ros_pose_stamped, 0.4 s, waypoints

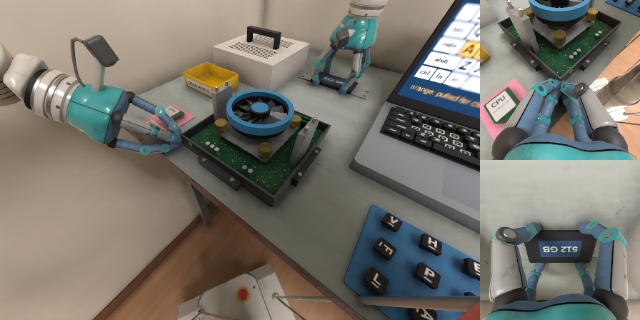R 464 -403 862, 1 0 -100, 96 -27 1, 77, tips 0 -45 123, 45 0 123, 0 45 123, -45 0 123. L 385 -1 867, -23 -79 -57, -79 -19 58, 0, tips 0 5 123, 6 0 124, 0 -4 123, -5 0 124. Base. Head -21 50. Camera 147 -26 1066, 60 -23 -77, -36 -93 0
right_pose: {position: {x: 0.4640, y: -0.4029, z: 0.8621}, orientation: {x: 0.797, y: 0.604, z: 0.003, w: 0.004}}
right_gripper: {position: 0.0769}
right_thumb: {thumb_x: 0.0000, thumb_y: -0.0451, thumb_z: 0.1228}
right_index: {index_x: 0.0446, index_y: 0.0000, index_z: 0.1228}
right_middle: {middle_x: 0.0000, middle_y: 0.0452, middle_z: 0.1229}
right_ring: {ring_x: -0.0449, ring_y: 0.0000, ring_z: 0.1229}
left_pose: {position: {x: 0.3855, y: -0.0013, z: 0.8671}, orientation: {x: 0.762, y: -0.452, z: 0.117, w: 0.449}}
left_gripper: {position: 0.0000}
left_thumb: {thumb_x: 0.0000, thumb_y: 0.0045, thumb_z: 0.1232}
left_index: {index_x: 0.0059, index_y: 0.0000, index_z: 0.1236}
left_middle: {middle_x: 0.0000, middle_y: -0.0035, middle_z: 0.1228}
left_ring: {ring_x: -0.0054, ring_y: 0.0000, ring_z: 0.1237}
base: {forward: 0.0000, left: 0.0000, turn_left: 0.000}
head: {pan: -0.372, tilt: 0.873}

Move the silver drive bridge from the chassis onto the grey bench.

right_pose: {position: {x: 0.4639, y: -0.4046, z: 0.8608}, orientation: {x: 0.797, y: 0.604, z: 0.004, w: -0.003}}
right_gripper: {position: 0.0799}
right_thumb: {thumb_x: 0.0000, thumb_y: -0.0474, thumb_z: 0.1230}
right_index: {index_x: 0.0468, index_y: 0.0000, index_z: 0.1230}
right_middle: {middle_x: 0.0000, middle_y: 0.0472, middle_z: 0.1230}
right_ring: {ring_x: -0.0472, ring_y: 0.0000, ring_z: 0.1229}
left_pose: {position: {x: 0.3841, y: -0.0090, z: 0.8649}, orientation: {x: 0.762, y: -0.451, z: 0.117, w: 0.450}}
left_gripper: {position: 0.0005}
left_thumb: {thumb_x: 0.0000, thumb_y: -0.0313, thumb_z: 0.0864}
left_index: {index_x: -0.0381, index_y: 0.0000, index_z: 0.0647}
left_middle: {middle_x: 0.0000, middle_y: 0.0391, middle_z: 0.0644}
left_ring: {ring_x: 0.0382, ring_y: 0.0000, ring_z: 0.0640}
